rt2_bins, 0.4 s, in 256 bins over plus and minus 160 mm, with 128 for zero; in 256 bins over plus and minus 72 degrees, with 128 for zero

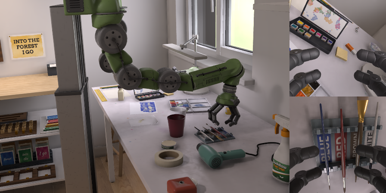R 546 -99 55, -22 -8 -97, -94 -26 23, 50, tips 18 -33 134, 18 33 135, -18 33 135, -18 -33 135. L 391 466 119, -37 86 -34, 72 50 49, 51, tips 18 34 134, 18 -33 135, -18 -33 135, -18 34 135. Base. Camera 170 -1657 649, 2 96 -27, 100 -4 -5

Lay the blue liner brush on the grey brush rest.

0 103 123 150 128 128 128 93 128 120 133 128 134 132 128 134 132 128 122 132 128 128 128 128 128 128 96 128 135 133 128 122 131 128 122 131 128 134 131 128 128 128
